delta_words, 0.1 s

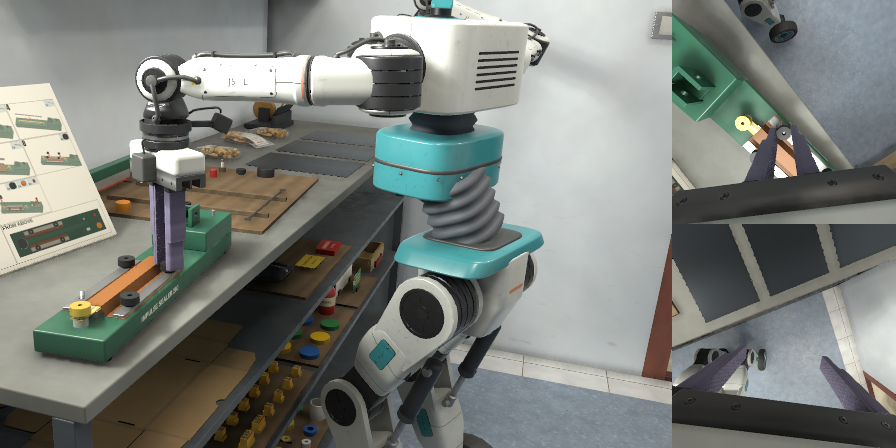R 236 230 1912, 0 100 0, 73 0 69, 128. L -225 364 939, 0 100 0, 68 0 -73, 23. Base. Camera 428, 2 30 95, 100 -5 0

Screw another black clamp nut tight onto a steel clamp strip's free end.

R away 1 L up 1 away 1 cw 28 close 23 B500500500
